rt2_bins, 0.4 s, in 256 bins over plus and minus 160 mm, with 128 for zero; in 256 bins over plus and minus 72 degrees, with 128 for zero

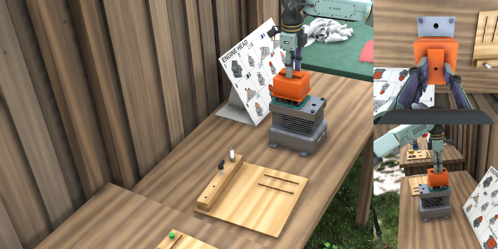R 655 54 284, 0 0 -100, -40 92 0, 30. Base. Camera -440 1065 1088, 73 -39 -56, -53 -84 -11

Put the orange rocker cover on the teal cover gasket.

0 128 128 118 128 128 128 255 128 128 128
